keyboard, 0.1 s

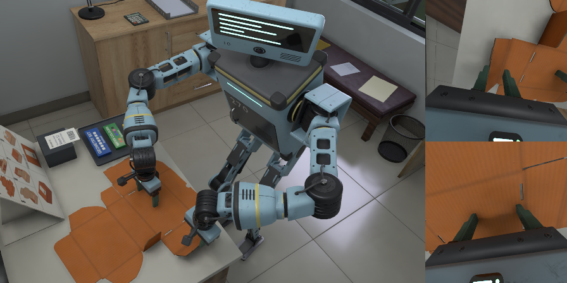R -159 1066 756, 0 100 0, -68 0 73, 84. L 30 1010 559, -8 99 7, -68 -11 72, 31. Base. Camera 1081, 5 71 70, 100 -8 0

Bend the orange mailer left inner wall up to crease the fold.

L> d1 r6 w1 z29
